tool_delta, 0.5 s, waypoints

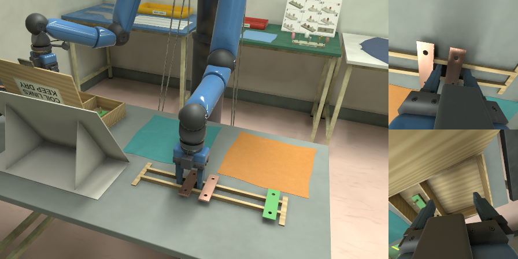R -532 527 1179, 0 100 0, -81 0 59, 94. L 19 649 783, 0 100 0, -95 0 32, 54. Base. Camera 672, 3 51 86, 100 -5 0

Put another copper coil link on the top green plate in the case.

R500500500 L500500500500501500468 B500500500
